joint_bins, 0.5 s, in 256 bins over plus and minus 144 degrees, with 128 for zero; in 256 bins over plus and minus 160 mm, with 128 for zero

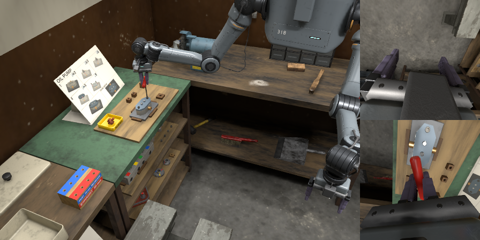R joints 9 22 59 86 10 -110 78, 265 -709 181, 0 0 -100, 52 -86 0, 18. L joints 29 -1 12 76 -27 -105 16, 579 276 162, 0 0 -100, 0 -100 0, 94. Torso joints 615. Base. Camera 1337 219 1044, -65 -43 -63, -52 85 -5

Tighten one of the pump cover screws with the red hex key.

126 130 123 127 142 127 151 1 128 128 128 128 128 128 128 255 128 128 128 128
